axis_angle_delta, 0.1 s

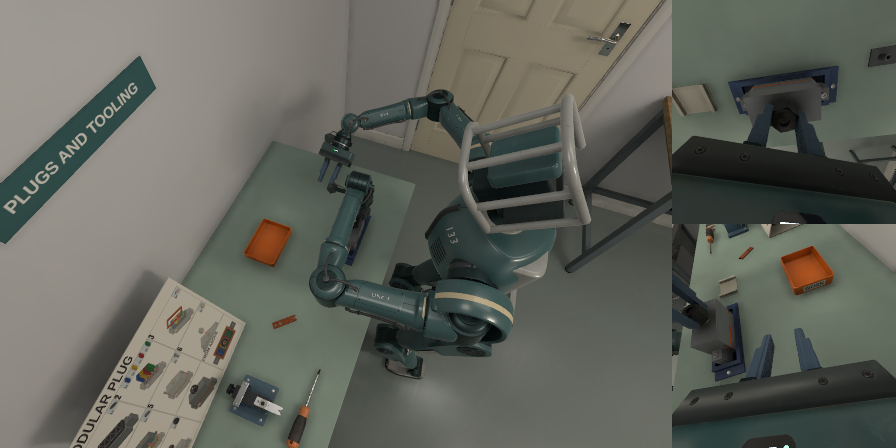R 520 -182 115, 13 80 -59, 99 -17 0, 29. L 379 -61 105, 0 0 -100, -39 -92 0, 31. Base. Camera 257 521 1096, 15 -48 -86, -94 -33 2

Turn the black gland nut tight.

right position: 0.0 0.0 0.0
left position: 0.1 -0.1 0.0; rotation: 0.01 0.01 -1.00 27.5; gripper: 0.0
base: 0.0 0.0 0.0
